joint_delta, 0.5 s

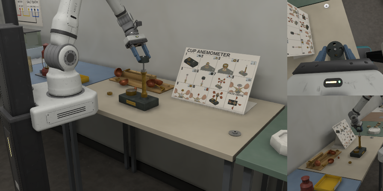R joints -13 16 124 -46 58 -48, 469 -44 264, 3 -61 -79, -100 -4 0, 55. Torso joints 606. Base. Camera -444 -1187 594, 58 74 -34, 78 -63 -2

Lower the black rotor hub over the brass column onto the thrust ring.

R500518507487483523490 B500500500
